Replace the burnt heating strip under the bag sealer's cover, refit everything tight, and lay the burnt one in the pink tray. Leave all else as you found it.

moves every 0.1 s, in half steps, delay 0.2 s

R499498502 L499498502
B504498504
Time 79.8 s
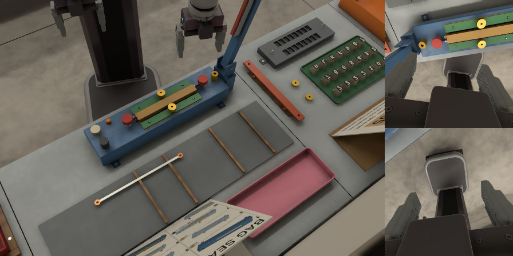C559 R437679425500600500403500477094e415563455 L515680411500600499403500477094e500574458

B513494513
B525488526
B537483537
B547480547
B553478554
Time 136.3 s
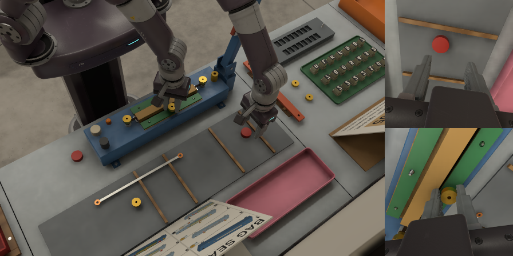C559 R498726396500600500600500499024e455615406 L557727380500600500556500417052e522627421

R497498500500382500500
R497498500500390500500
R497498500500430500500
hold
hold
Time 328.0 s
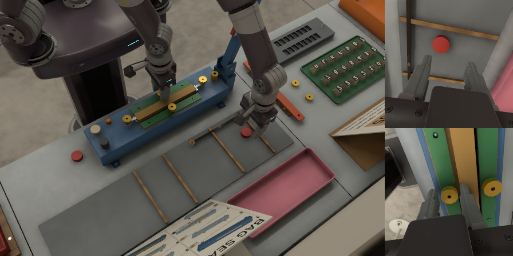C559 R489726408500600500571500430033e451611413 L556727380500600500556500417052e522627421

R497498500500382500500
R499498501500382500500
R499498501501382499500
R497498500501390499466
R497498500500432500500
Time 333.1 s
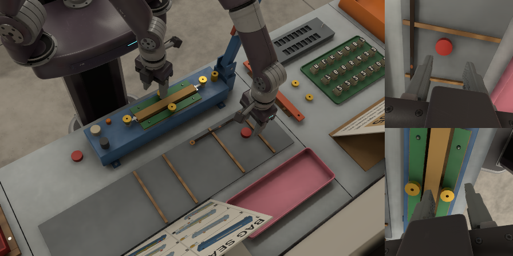C559 R481717402501600500407501537047e439603410 L556728382500600500556500417048e522626422

R404498430499402501500 L497508509
R402500429499402501500 L497508509
R404500427499402501500 L497506506
R404502427499402501500 L497506506
R404504430497402503500 L499508504
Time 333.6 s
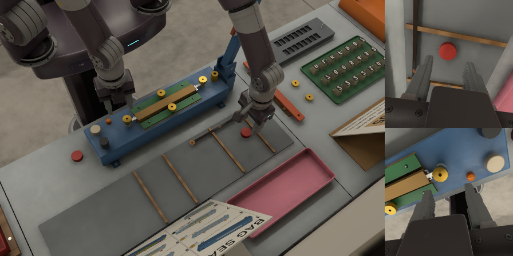C559 R456716383501600501414502448047e424599401 L556731384500600500557500418048e522627423

R407510430497402503500 L499506504
R411524434499400501500 L497504503
R433556452499402501500 L499504501
R456582471496402502500 L499504501
R478578485496400502500 L500504503
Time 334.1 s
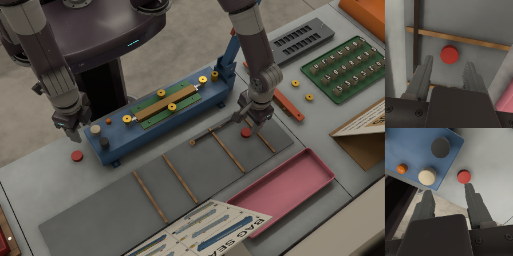C559 R432720365501600502489502401047e417602389 L556733385500600500556500417048e523628422

R493556496497408500500 L499502504
R499528501497442500500 L499500504
R497510503 L499498501
hold
hold
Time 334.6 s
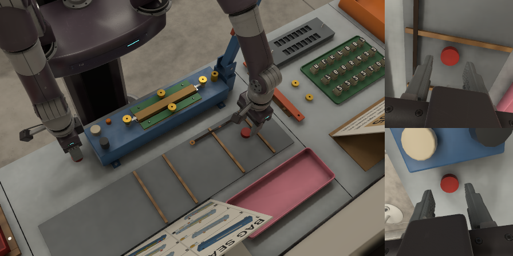C559 R428735362500600500557500418047e420611379 L556734385500600500556500417048e523628422

R500518500500500500500 L500518500
R500540500 L501538499
R500544500 L501544499
R499536499 L500536500
R499524501 L499522501
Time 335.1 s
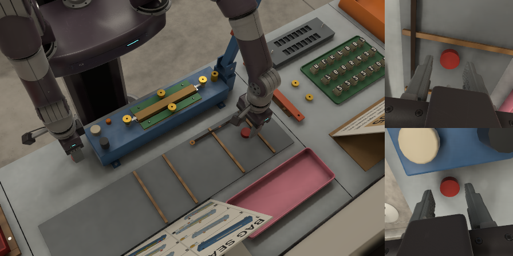C559 R428741362500600500557500418047e422617374 L556739384500600500556500417048e525633420

R499510501499500499460e500512500 L497510503499500499460e504508496
R499502501500500500460e499506504 L497502503500500500460e503502497
R499498501500500500468e499502501 L499498501500500500460e501502499
L500498500500500500490e500502500
L499498501500500500490e500500500
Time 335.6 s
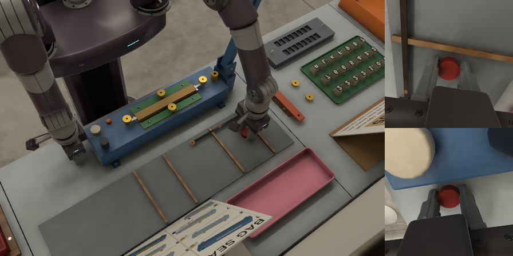C559 R428746362500600500557500418031e423620373 L556744385500600500556500417032e525635420

L499498501500500500490e500500500
Le501502499
hold
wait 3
R499486501 L499486501
R499468501 L499466501
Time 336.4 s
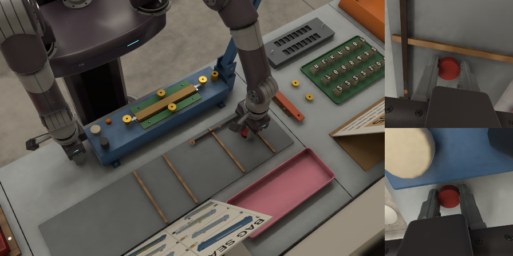C559 R428746362500600500557500418031e423620373 L556744384500600500556500417032e525635420

R499436501 L497432503
R501408501 L493406507
R513394509 L474400528
R529394519 L451412550
R559424536 L428442572
